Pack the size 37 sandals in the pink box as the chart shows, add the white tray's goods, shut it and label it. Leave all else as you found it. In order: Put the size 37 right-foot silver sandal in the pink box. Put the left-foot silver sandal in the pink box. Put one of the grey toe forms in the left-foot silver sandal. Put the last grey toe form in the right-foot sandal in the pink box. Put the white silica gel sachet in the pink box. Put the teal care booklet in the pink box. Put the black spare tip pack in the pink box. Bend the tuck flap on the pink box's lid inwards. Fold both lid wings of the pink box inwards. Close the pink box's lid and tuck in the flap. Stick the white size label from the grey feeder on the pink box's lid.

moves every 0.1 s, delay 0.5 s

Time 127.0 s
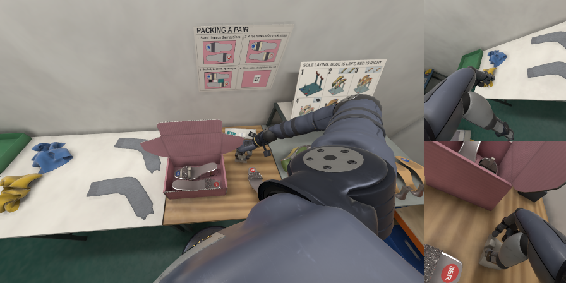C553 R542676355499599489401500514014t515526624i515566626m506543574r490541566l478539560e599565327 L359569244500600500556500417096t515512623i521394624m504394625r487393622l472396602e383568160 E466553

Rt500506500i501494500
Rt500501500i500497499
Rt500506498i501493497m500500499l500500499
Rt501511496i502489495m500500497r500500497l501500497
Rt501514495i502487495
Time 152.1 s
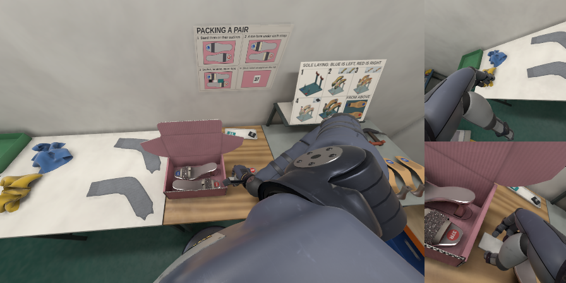C553 R526670321483598500499500600019t515521624i515566625m507544568r490541561l479540555e596579325 L358569244500600500556500417096t515512623i521394624m504394625r487393622l472396602e383568160 E466553

R454493506499499501500e466524519
R451500505e459527520
R451502504500499502500e458526516
R452505503500499504500
R454509502500498507500
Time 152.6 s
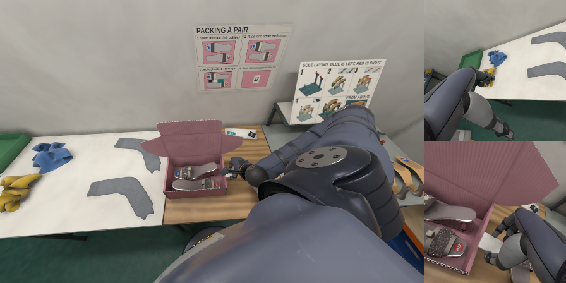C552 R517652324478597497498503600019t515521624i515566625m507544568r490541561l479540555e595574327 L358569244500600500556500417096t515512623i521394624m504394625r487393622l472396602e383568160 E466553

R458516502499498509500
R463524501499498510500
R477535501499498507500e485517495
R491541500e490515493
R499528500e496510494
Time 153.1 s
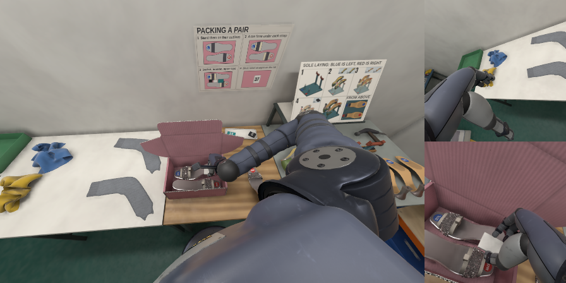C552 R490653326474596495496504600019t515521624i515566625m507544568r490541561l479540555e575588334 L359570244500600500556500417096t515512623i521394624m504394625r487393622l472396602e383568160 E466553

R501510499500500501500e500504498
hold
hold
R500505500
R500510500
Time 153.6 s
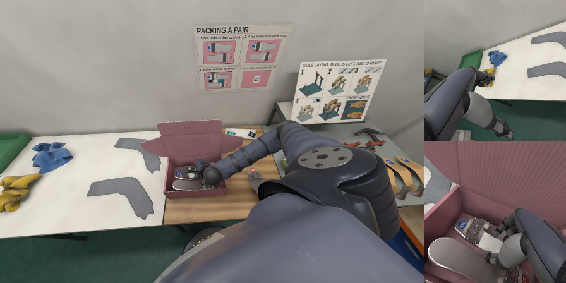C553 R476670327464593493492505600019t515521624i515566625m507544568r490541561l479540555e567597332 L358570244500600500556500417096t515512623i521394624m504394625r487393622l472396602e383569160 E466553

R500511500
R501510500t500503499i501496499
R501507500t500501500i500499500
Rt500499500i500501500
Rt500498500i500503500
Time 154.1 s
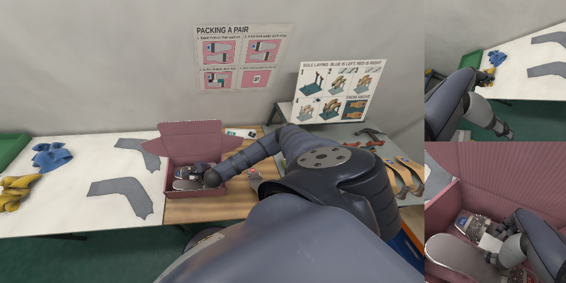C552 R476672327463593493492505600019t515521624i515566625m507544568r490541561l479540555e567598331 L358569244500600500556500417096t515512623i521394624m504394625r487393622l472396602e383568160 E466553

Rt500497500i500504500
Rt500496500i500504500
Rt500499500i500505500m500500502r500500502l500500501
Rt500502500i500504500m500500504l500500502
Rm499500505
